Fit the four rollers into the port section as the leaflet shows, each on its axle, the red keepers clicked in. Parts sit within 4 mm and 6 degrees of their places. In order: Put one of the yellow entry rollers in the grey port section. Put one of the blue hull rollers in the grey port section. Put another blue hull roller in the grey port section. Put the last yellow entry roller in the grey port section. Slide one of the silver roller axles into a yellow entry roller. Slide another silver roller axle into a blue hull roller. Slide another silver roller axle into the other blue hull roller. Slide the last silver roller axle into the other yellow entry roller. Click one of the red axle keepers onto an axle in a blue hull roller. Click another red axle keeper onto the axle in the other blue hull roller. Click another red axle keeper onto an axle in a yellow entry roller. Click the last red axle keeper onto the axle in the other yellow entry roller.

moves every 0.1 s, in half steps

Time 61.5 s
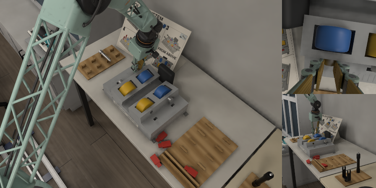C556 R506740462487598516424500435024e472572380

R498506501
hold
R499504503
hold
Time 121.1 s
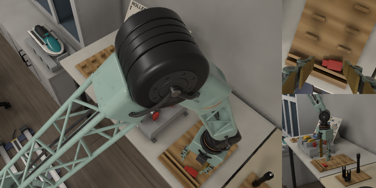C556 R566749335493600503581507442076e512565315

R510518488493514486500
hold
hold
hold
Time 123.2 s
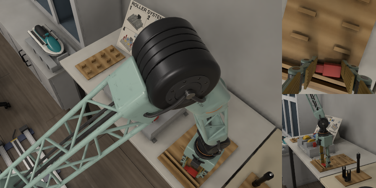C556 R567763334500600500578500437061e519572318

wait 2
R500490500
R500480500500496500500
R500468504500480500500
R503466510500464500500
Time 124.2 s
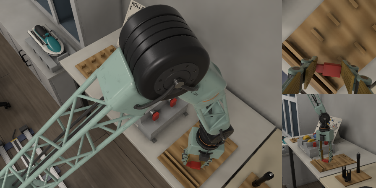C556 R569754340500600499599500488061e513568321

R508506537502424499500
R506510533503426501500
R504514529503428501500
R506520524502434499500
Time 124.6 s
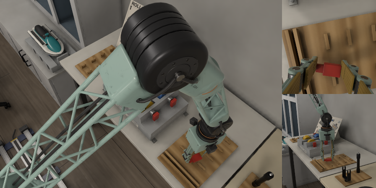C556 R570756347499600499590501544061e515570326

R503524514502452499500
R501522506502472499500
R499518503502488499500
R498514501
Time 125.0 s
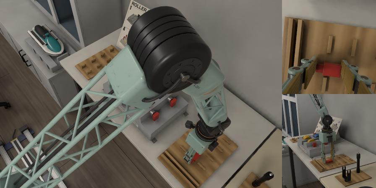C556 R570761349500600500576501565061e517574328

R500508500
R500502500500500500500
R500500500
hold
R500500500500500500514
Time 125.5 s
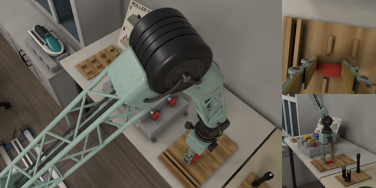C556 R570762349500600500576500565061e518574328

hold
hold
hold
hold
hold
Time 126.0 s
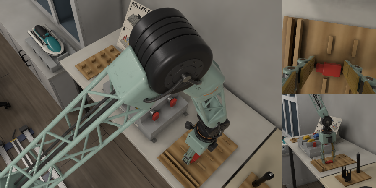C556 R570762349500600500576500565075e518574328

R500490500
R500480500498504501500
R503472501495522507500
R506472504490540512500
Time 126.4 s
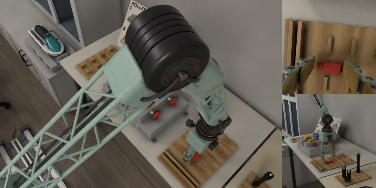C556 R570758349498600498580503560075e516573328

R512476505484554517500
R514480509478562518471
R519486511474566515500
R519486511471566513500
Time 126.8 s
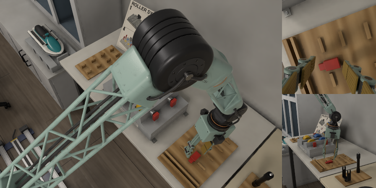C556 R573754351483598489597518518066e520578332

R522488511467566510500
R523492513463564508500
R522494511460564505500
R522496511456564502500
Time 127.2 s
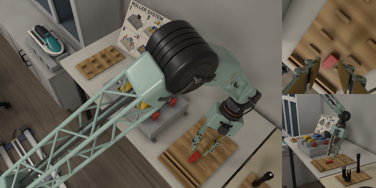C556 R578751354469592476591521464046e528590339

R521502510455560501500
R517506507456554498500
R509508504465540498500
R503508501479522498500
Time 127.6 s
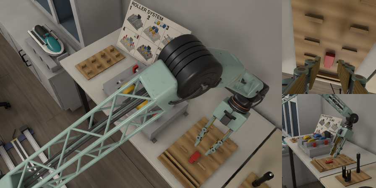C556 R581751355458583464569504428046e535605345

R499506498490510498500
hold
R499502498498500501500
hold
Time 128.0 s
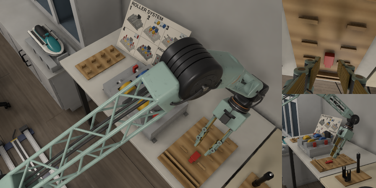C556 R581752355457582462566500424046e536608347

hold
R497504499
R495510496
R489520492
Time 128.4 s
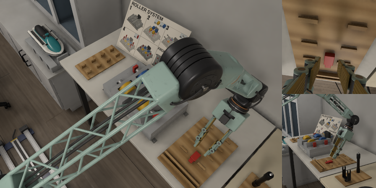C556 R581753355457582462566500425046e536608347

R484530486
R481532485
R485528488
R491518491
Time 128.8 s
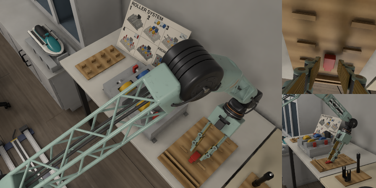C556 R577759352456582462566500425046e537609346

R495512494
R496506497
hold
R500500500
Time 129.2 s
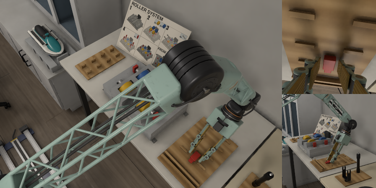C556 R576761351456582462566500425046e537609346

R500500500500500500473
hold
hold
hold
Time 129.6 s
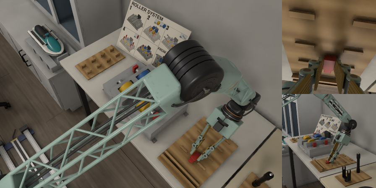C556 R576761351456582462566500425029e537609346

hold
hold
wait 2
R501490502
R502476508499502498500
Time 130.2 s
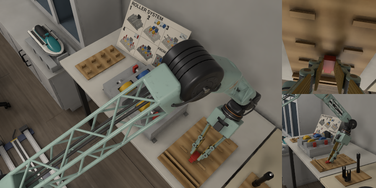C556 R576760351456582462566500424029e537609346

R494452523492506493500
R480432540482510487500
R456420559471516479500
R438422572467518474500
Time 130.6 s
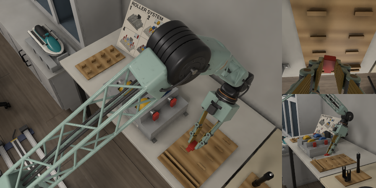C556 R570745361463581455556481419029e528600352

R425428581467520472500
R420434581468520469500
R416440581470520468500
R413444585474520466500
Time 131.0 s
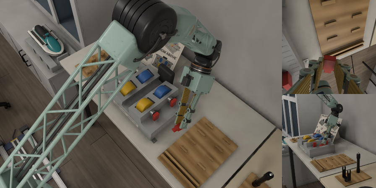C556 R553731379477578442535451420029e508589367

R413448585476520463500
R412450586478520462500
R409454585482518460500
R410458587485518458500
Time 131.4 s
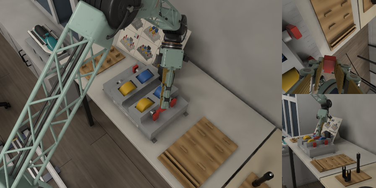C556 R533720398493574433505433426029e487583381

R409460585489518456500
R410464587491518455500
R405470587494516454500
R406476589496514453500
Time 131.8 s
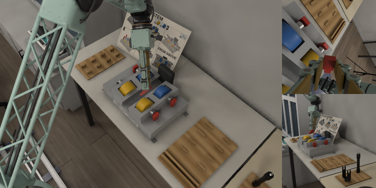C556 R513713417511570429471434431029e466580393

R405482587499514451500
R405490587504514451500
R404502585507514452500
R407518586511512452500
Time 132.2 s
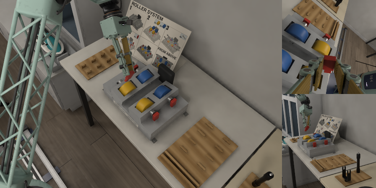C556 R492711436529565429442453433029e445583404

R416538577514510452500
R427556564516508456500
R449570544517506462500
R469574527515506468500
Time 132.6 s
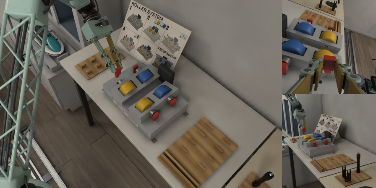C556 R478724448545559433427482434029e428594416

R488566511515504477500
R497556504513502482500
R499540498511500487500
R500526500510500493500
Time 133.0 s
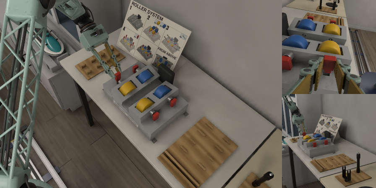C556 R477735449552557437424497435029e424601421

R499512498505500497500
R500504500
hold
hold
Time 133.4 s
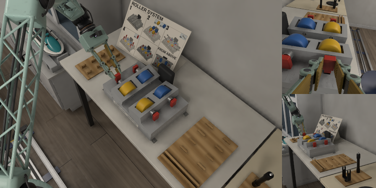C556 R476736449553558438424499435029e423601421

R502502499
R502506499
R501512502
R501516502
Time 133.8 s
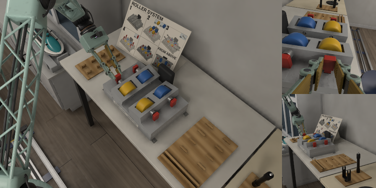C556 R477737449553558438424499435029e423602422

R500520500
R500522500
R500520500503500501500
R500518500504500503500
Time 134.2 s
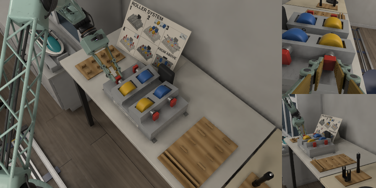C556 R477742449553558438424499435029e424605423

R500514500
R500518500
hold
R500516500503500505500
hold
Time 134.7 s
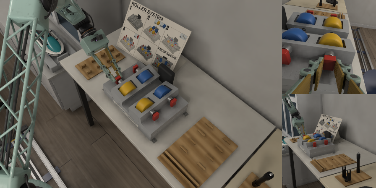C556 R477742449553558438424499435029e424605424

hold
R500510500502500504500
R500504500501500502500
R500500500
R500498500500500500500
hold
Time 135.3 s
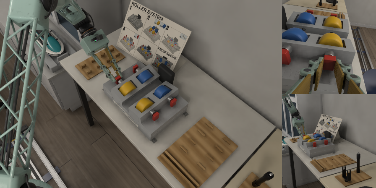C556 R477742449553558438424499435029e424605423

R500496500
hold
hold
R500500500500500500517
hold
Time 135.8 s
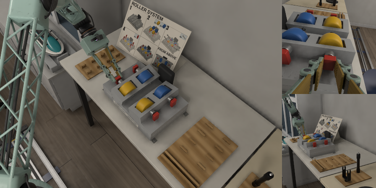C556 R477742449553558438424499435029e424605423

hold
R500502500
hold
hold
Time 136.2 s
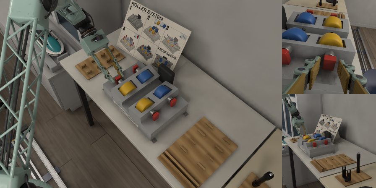C556 R477742449553558438424499435046e424605423

hold
hold
R497494504
R493484508
R485464519
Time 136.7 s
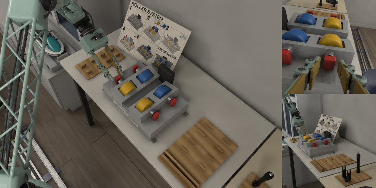C556 R476741450553558438424499435046e423604423

R480446526
R476426528
R479412524499500498524
R482410518
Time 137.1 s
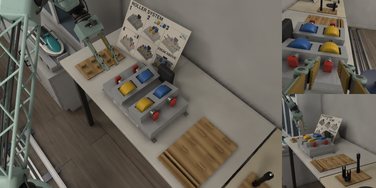C556 R471723456553558438424500435052e420598419

R489420513
R495446507497502499500
R498470505
R499490503
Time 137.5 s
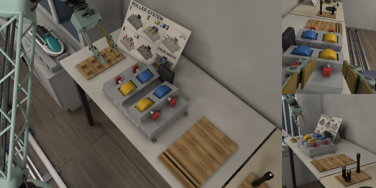C556 R470712458552559438424499435070e418592416

hold
hold
hold
hold
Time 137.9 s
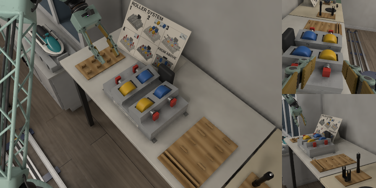C556 R469712458552558437424499435070e418593416

hold
hold
hold
hold
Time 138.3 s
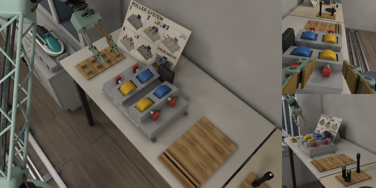C556 R469712458553558437424499435070e418593416

hold
hold
hold
hold
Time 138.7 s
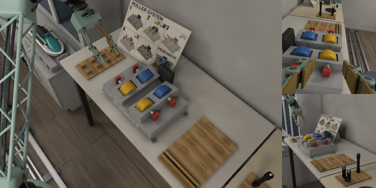C556 R469712458553558437424499435070e418593416

done
